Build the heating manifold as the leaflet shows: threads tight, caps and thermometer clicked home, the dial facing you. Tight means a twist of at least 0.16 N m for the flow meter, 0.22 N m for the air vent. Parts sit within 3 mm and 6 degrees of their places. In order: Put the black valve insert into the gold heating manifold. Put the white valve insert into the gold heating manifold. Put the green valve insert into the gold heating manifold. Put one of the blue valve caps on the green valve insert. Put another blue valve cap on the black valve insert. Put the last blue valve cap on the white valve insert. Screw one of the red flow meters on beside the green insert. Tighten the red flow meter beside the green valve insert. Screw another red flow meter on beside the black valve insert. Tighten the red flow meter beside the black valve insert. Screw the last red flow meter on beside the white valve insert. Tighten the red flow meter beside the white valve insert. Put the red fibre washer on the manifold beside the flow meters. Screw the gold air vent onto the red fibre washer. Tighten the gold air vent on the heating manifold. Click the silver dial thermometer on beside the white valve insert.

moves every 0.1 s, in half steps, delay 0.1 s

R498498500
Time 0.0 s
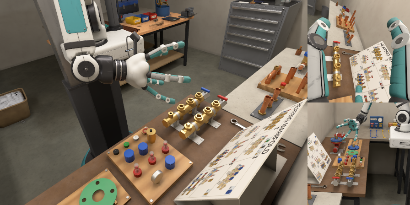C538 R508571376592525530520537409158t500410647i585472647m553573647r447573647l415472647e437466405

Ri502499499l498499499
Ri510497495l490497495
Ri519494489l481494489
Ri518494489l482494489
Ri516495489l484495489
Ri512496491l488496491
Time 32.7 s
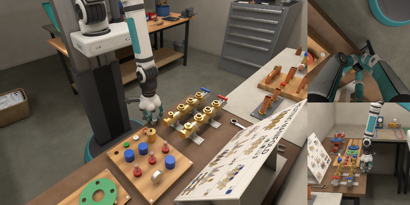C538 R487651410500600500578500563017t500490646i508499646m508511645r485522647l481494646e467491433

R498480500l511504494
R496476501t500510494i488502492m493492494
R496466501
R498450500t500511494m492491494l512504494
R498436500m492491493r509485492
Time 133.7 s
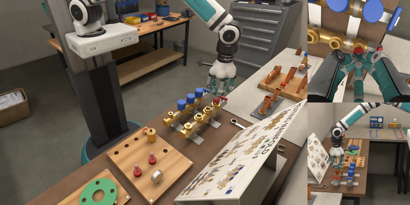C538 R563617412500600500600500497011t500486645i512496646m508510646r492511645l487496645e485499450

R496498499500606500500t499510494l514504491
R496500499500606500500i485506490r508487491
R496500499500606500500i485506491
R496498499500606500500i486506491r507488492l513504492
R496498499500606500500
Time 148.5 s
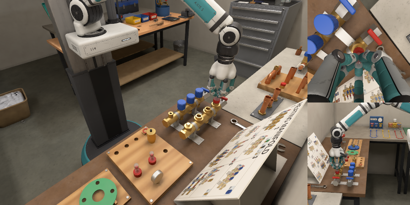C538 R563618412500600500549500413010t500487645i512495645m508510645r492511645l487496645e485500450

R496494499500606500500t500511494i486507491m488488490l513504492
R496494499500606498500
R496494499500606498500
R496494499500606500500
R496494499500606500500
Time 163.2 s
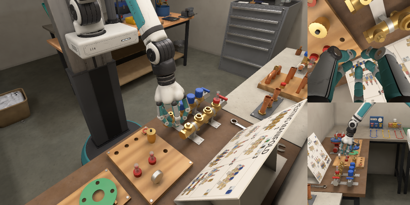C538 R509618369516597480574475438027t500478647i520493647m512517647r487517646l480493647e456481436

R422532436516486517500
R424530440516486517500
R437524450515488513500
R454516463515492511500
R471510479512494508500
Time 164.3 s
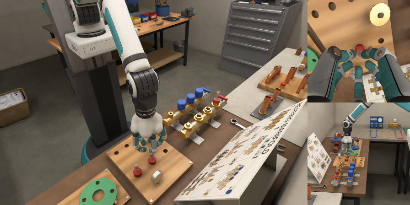C538 R487627351500600500585500447027t500478647i520493647m512517647r487517646l480493647e451496418

R500500500
hold
R498500502
hold
hold
R505496493500498500500
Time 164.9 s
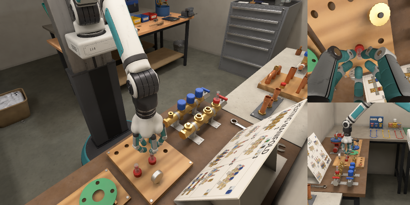C538 R488627351500600500585500447027t500478647i520493647m512517647r487517646l480493647e451496418

R510494488498496500500
hold
hold
hold
hold
R498510500
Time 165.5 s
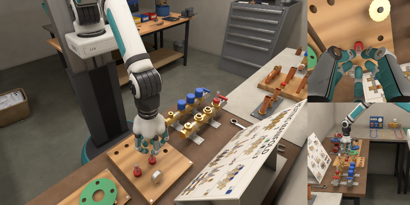C538 R489627350500600499586500449027t500478647i520493647m512517647r487517646l480493647e452497418

R498526500
R498536500
R498536500t500503500i498501500m499498500r501499501l502501500
R498528500t500506500i495502500m497496500r503497501l505502500
R498518500t500506500m497496500r503496500l506502500
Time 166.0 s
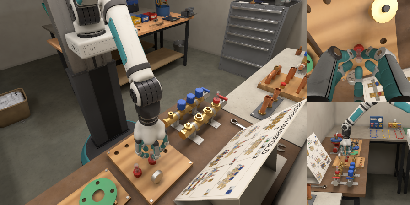C538 R489634350500600500586500449026t500479647i520493647m512517647r487517647l480493647e453502416

R498508502t500505500i495502500m497496500r504495500l505502500
Rt500505498i494502497m496495497r504494497l507502497
Rt500510495i487504493m492489493r508488493l513504493
Rt500501500i499500500m499499500r501499500l501500500
hold
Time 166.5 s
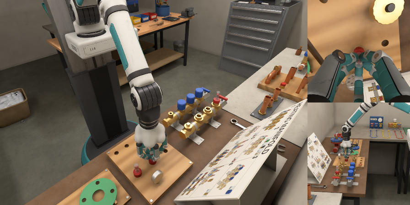C538 R489637350500600499586500449012t500486646i513496646m508512646r492511646l487496646e454503415

R498494500
R498482500
R498464500502498500500t500501499m499498500
R498440500502492500500i498500500r501498499
R501426504500486500500m499498499l501501499
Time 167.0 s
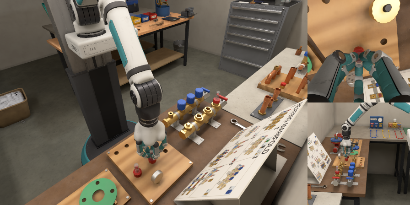C538 R489633350500600500586500449014t500485647i515495647m509512647r491512647l486495647e453501416

R515424515500476500500
R533432532500468500500i498501499m498498498r501498498
R554448546500466500500l502501499
R569466557500466500500t500502499
R574478562500464500500r502498499
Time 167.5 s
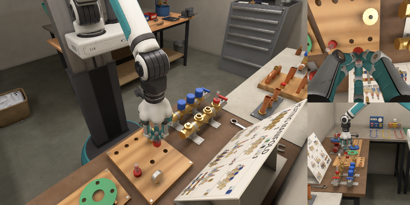C538 R496615356500600500596500471013t500485647i514495647m509512647r491512647l486495647e453490424

R574484564500464500500i498501499
R574486564502466500500i498501499
R574486564502466500500i498501499
R574484564500464500500i498501498
R574484564500464500500t500502499l503501499
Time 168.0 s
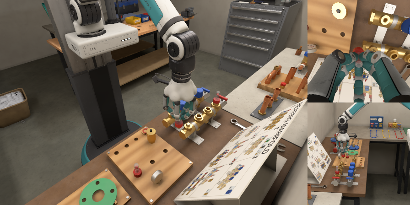C538 R517611373500600500600500504013t500485647i514495647m509512647r491512647l486496647e462487434

R574486562500466498500l503501498
R574486562500466498500
R574486562502466500500r502498498
R572488563502466500500t500503498i497501498
R565496556500466500500m498497498r502497498
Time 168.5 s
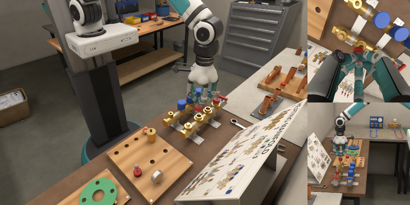C538 R538607391500600500593500537013t500485647i514496647m509512647r491512647l486496646e471488442

R552506544500466498500t500502499
R530520527502472498500t500502499i497501499
R511528512502480500500
R501518504500490500500r503497499l503501499
hold
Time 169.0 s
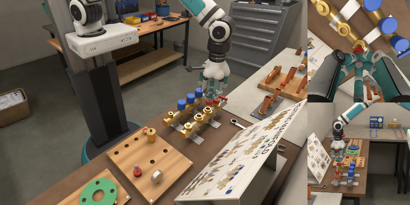C538 R551611401500600500579500561013t500486646i514496646m508512647r491512646l486496646e478493446

hold
hold
Rt500503500
Rl504501499
R496498499
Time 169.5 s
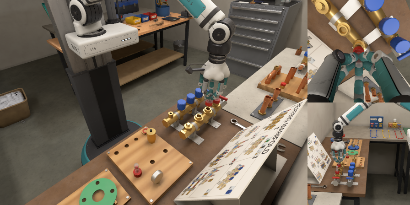C538 R551612401500600500579500562013t500486647i514496647m509512647r492512647l486496647e478493446

Rr503497498
R496496501l504501498
Rt500502498i496501499
hold
hold
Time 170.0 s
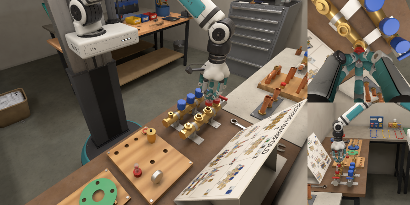C538 R551612401500600500579500562013t500486647i514496647m509512647r492512647l487496647e478493446

Rm497497498r502496497l503500497
Ri496501498
R498502500t500503498
R496510501
R496514501
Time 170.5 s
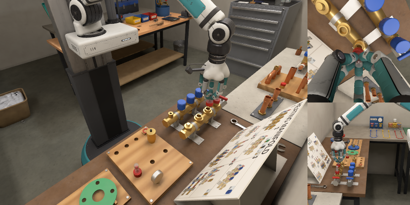C538 R551612401500600500579500562012t500486647i514495647m509512647r492511646l486495646e478493446

R498514500i496501498l504501499
R498512500
R496510501
R496510501t500503499i497501498m497497499l503502499
Ri497501497
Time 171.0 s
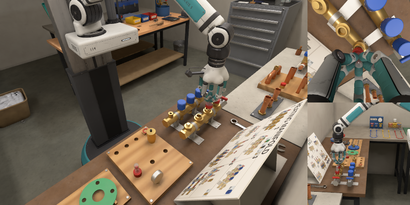C538 R551615401500600500579500562012t500486646i513495647m508511646r492511646l487495646e479495445

Rr502497499
hold
hold
R496500501i496501499
R496496501
R496494501m497497498
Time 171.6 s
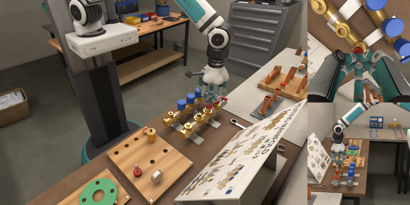C538 R551616401500600500579500562012t500486646i514495646m508512647r492511646l486496647e479495445

R496490501m496494497r503496498l506502497
R496488501t500508496i490503494m492489493r507490494l512504493
R496490501t500513492i483506489m489484487r511485488l519506488
R496492501t500514492i482506488m488483487r512484488l520507487
Ri483506489r511485488l519506488
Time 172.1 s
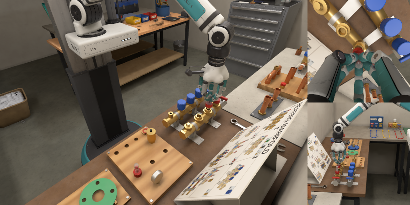C538 R550614401500600500579500562010t500486646i513496646m508511647r492511646l487496646e479494446

Rt500514492i482506488m488483487r512484488l520507487
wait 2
R496500503
R497504505
R497506505
R496506501
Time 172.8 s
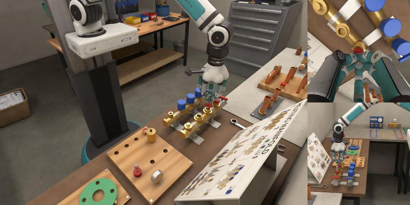C538 R550614401500600500579500562010t500487646i512496645m508510646r492511646l488496646e479494446

R496506501
R496504501
R498504500
R498504498
R498504498
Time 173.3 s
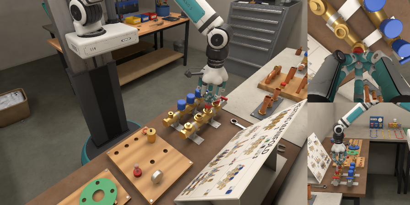C538 R550616402500600500579500562010t500487646i512496645m508510646r492511646l488496646e479495445

R498502498
Ri483506489m488484488r511484488l519507487
hold
hold
R498500500500522500500t500507496i491503495m494492494r506491494l510503494
